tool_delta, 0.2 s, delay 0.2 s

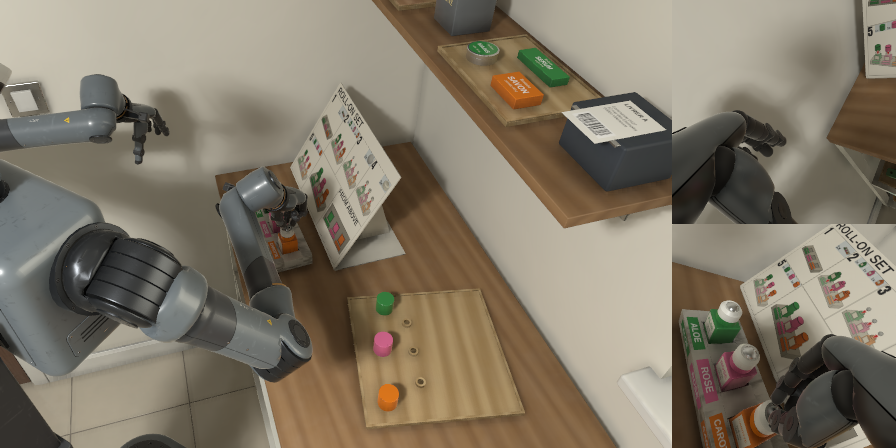R -99 945 973, 0 100 0, 50 0 87, 5, tips 17 37 122, 25 59 124, 6 59 124, -13 40 66. L -430 823 1111, 0 100 0, -24 0 -97, 96, tips 17 13 122, 29 -106 123, 6 -107 125, -18 -107 121. Camera 1059, 1 70 72, 100 -2 0

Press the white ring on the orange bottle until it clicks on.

R500500514500500500506t499496501i500502501m500502501r500500501 L500500500
